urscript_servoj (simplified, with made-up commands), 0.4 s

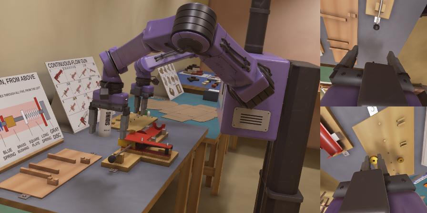R joints 144 72 18 106 -57 -80 -21, 450 -427 73, 0 0 -100, 92 -40 0, 23. L joints 135 44 40 114 -43 -78 -29, 460 210 145, -1 -1 -100, -98 19 0, 87. Torso joints 770. Base. Camera 228 1367 492, 7 -98 -21, -99 -10 12
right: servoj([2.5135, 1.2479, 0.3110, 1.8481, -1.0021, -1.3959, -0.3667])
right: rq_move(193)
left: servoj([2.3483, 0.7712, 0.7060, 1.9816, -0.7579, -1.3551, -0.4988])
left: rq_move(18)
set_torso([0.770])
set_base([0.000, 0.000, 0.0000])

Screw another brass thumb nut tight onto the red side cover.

right: servoj([2.5191, 1.1870, 0.3906, 1.9961, -0.9666, -1.4382, -0.4951])
right: rq_move(214)
left: servoj([2.3501, 0.7721, 0.7062, 1.9819, -0.7565, -1.3566, -0.4989])
set_base([0.000, 0.000, 0.0004])
